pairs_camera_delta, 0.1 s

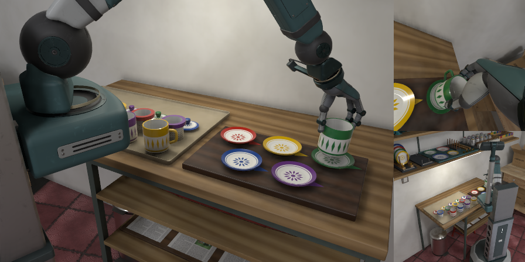R 354 -14 848, 0 90 44, 96 -12 25, 65, tips 15 5 125, 21 84 125, 4 87 125. Base. Camera 484, 0 -90 -44

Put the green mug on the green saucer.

position x=+3 y=+1 z=-2 rotation rx=+0.1 ry=+0.0 rz=-0.3 grip=-15 thumb thumb_x=+1 thumb_y=+21 thumb_z=-1 index index_x=-1 index_y=-12 index_z=-1 middle middle_x=+1 middle_y=-9 middle_z=-1 | base forward=+0 left=+0 turn_left=+0.0
